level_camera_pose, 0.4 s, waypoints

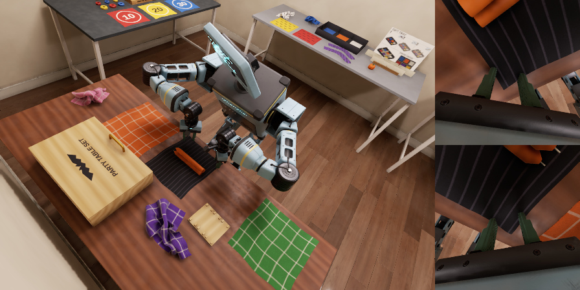R 28 991 840, 0 100 0, -100 0 -8, 40. L 188 991 699, -1 100 0, -9 0 100, 40. Base. Camera 1005, 15 76 63, 98 -19 0
R507748460500600500400500492040 L547748425499600500491500600040 B500500500

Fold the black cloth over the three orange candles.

R507749460500600501400500492034 L547749425499600500491500600033
